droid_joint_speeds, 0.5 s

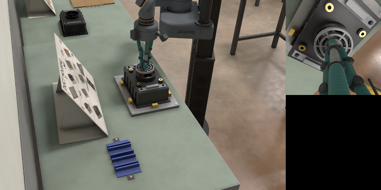R joints -11 -79 40 76 -21 76 56, 211 467 156, 0 -1 -100, 21 -98 1, 14. Torso joints 828. Base. Camera 160 1778 998, 3 -79 -61, -100 -6 2

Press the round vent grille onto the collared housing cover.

[-0.02, 0.00, 0.02, -0.01, 0.00, -0.01, 0.02, 0.94, 0.000, 0.000, 0.000, 0.000]
